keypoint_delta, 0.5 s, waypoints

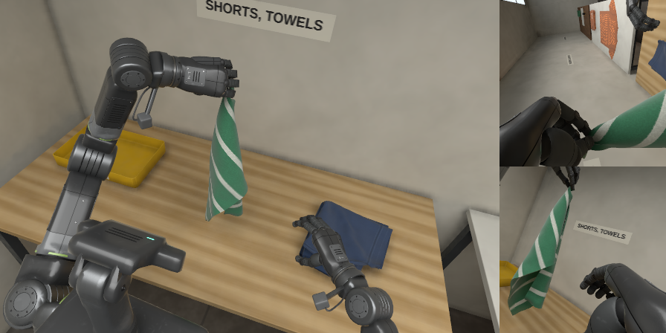R 175 678 451, -44 70 56, -7 -65 75, 70, tips 15 4 125, 21 89 125, 4 89 125, -13 89 122, -27 90 109. L -26 379 656, 39 48 79, -92 12 38, 0, tips 21 -46 122, 23 -59 127, 4 -48 122, -13 -50 122, -28 -51 109. Base. Camera 1010, 5 69 72, 100 -8 0

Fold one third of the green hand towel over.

R500500500499497503500503497t501500500i500500500m500500500r500500500l500501500 L500500500t500470481i496526488m501503498r500500500l500500500 B500500500
